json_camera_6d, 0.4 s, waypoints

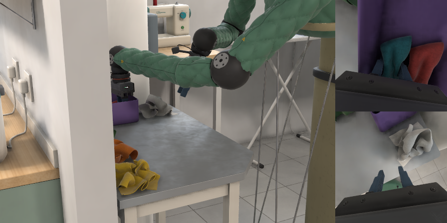R 55 -73 1788, -39 90 20, -19 -29 94, 40. L -163 8 1787, 5 98 21, -43 -17 89, 34. Base. Camera 560, -2 -96 -30
{"right": {"position": [0.055, -0.073, 1.788], "rotation": [-0.903, -0.326, -0.280, -0.188, -0.287, 0.939], "gripper": 0.040}, "left": {"position": [-0.163, 0.008, 1.787], "rotation": [-0.900, 0.138, -0.413, -0.432, -0.170, 0.886], "gripper": 0.034}, "base": [0.000, 0.000, 0.000]}

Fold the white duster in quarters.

{"right": {"position": [0.055, -0.074, 1.788], "rotation": [-0.908, -0.313, -0.278, -0.189, -0.288, 0.939], "gripper": 0.040}, "left": {"position": [-0.164, -0.011, 1.781], "rotation": [-0.901, 0.134, -0.413, -0.432, -0.171, 0.886], "gripper": 0.034}, "base": [0.000, 0.000, 0.000]}
